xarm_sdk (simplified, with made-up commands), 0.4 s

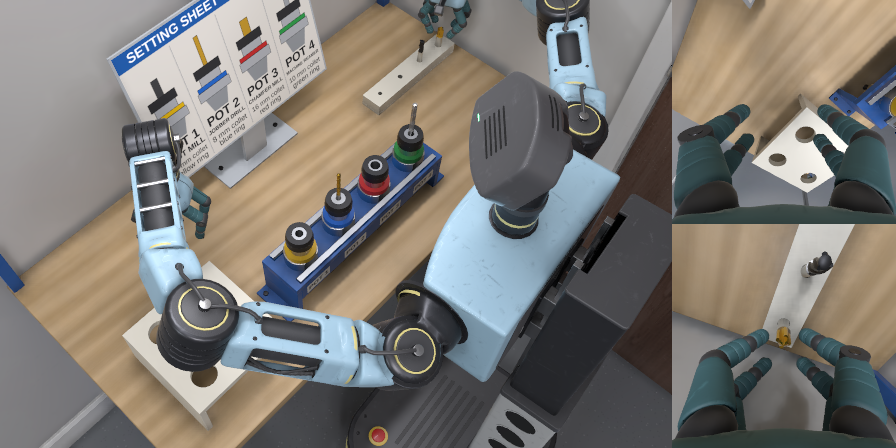R 506 -567 74, 1 0 -100, 95 31 1, 30, tips 18 -23 131, 19 23 131, -19 22 131, -19 -22 131. L 537 229 203, 0 0 -100, -83 -56 0, 70, tips 19 43 131, 19 -43 131, -19 -43 131, -19 43 131. Base. Camera -91 585 1301, 32 -41 -86, -78 -62 0
right.set_servo_cartesian([505.8, -566.7, 74.0, 179.7, 0.0, 108.1])
right.set_gripper_position(230)
right.move_thumb(18.2, -23.0, 130.9)
right.move_index(18.6, 23.4, 131.2)
right.move_middle(-18.6, 22.3, 131.2)
right.move_ring(-18.6, -22.1, 131.2)
left.set_servo_cartesian([536.5, 228.6, 202.7, -179.9, -0.1, -55.7])
left.set_gripper_position(529)
left.move_thumb(19.0, 42.7, 131.3)
left.move_index(18.6, -43.1, 130.9)
left.move_middle(-18.6, -42.8, 130.9)
left.move_ring(-18.6, 42.7, 131.0)
base.move(0.0, 0.0, 0.0)

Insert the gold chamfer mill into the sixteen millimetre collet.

right.set_servo_cartesian([506.3, -568.3, 73.9, 179.7, -0.1, 107.6])
right.set_gripper_position(101)
right.move_thumb(18.2, -13.6, 131.3)
right.move_index(18.6, 14.9, 131.2)
right.move_middle(-18.6, 13.5, 131.1)
right.move_ring(-18.6, -13.3, 131.2)
left.set_servo_cartesian([536.5, 228.5, 202.8, -179.9, -0.2, -55.7])
left.move_index(18.6, -42.9, 130.9)
left.move_middle(-18.6, -44.0, 130.8)
left.move_ring(-18.6, 43.2, 131.1)
